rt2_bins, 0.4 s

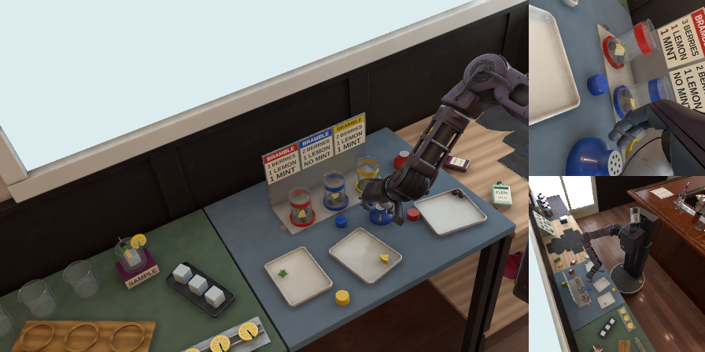R 518 -97 41, 10 -38 -92, 96 28 -1, 40, tips 13 13 105, 20 66 106, 6 65 105, -8 34 55, -18 33 50. Base. Camera -58 633 966, 63 -44 -64, -66 -74 -14

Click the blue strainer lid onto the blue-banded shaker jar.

0 127 124 138 176 141 139 135 128 128 128 128 129 128 128 128 128 128 128 128 128 128 128 128 128 128
